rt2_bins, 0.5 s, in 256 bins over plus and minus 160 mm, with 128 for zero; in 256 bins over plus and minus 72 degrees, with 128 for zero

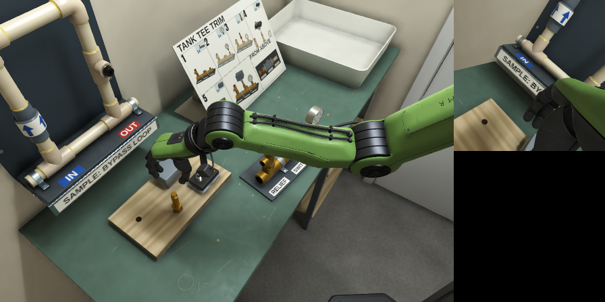R 636 -298 172, 10 -2 -99, 93 -36 10, 43, tips 15 20 125, 23 79 126, 6 77 126, -10 40 66. Base. Camera 519 141 773, -1 -64 -77, -100 4 -1

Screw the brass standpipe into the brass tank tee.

0 132 128 92 130 136 127 163 128 132 128 128 125 128 128 126 128 128 128 128 128 128 128
